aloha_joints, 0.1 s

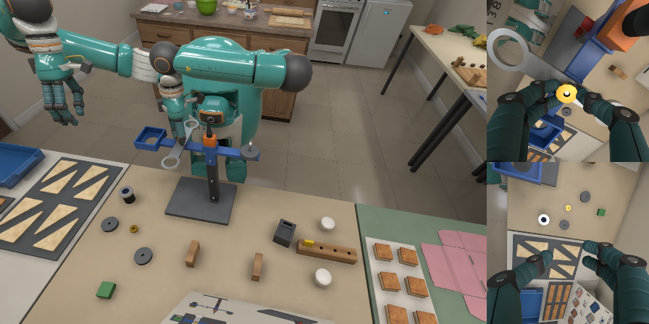R joints 112 101 -65 115 116 -104 44, 341 -345 428, 21 0 -98, 98 1 21, 38, tips 0 -28 145, 12 27 147, -12 27 147. L joints 118 24 -69 94 112 -93 -65, 313 -101 323, 1 -1 -100, 95 30 0, 17, tips 0 18 145, 12 -18 146, -12 -15 146. Torso joints 486. Base. Camera 870 26 805, -68 8 -73, 7 100 4
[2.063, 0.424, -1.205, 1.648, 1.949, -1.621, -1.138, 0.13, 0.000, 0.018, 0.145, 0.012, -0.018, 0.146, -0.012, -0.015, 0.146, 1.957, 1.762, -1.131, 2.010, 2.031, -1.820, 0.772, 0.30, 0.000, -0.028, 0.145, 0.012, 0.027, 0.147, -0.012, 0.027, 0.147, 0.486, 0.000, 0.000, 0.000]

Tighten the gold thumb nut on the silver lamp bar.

[2.016, 0.398, -1.139, 1.641, 1.907, -1.681, -1.632, 0.02, 0.000, -0.001, 0.136, 0.012, -0.002, 0.141, -0.012, -0.001, 0.140, 1.957, 1.763, -1.130, 2.011, 2.031, -1.820, 0.772, 0.31, 0.000, -0.028, 0.146, 0.012, 0.027, 0.147, -0.012, 0.027, 0.146, 0.486, 0.000, 0.000, 0.000]
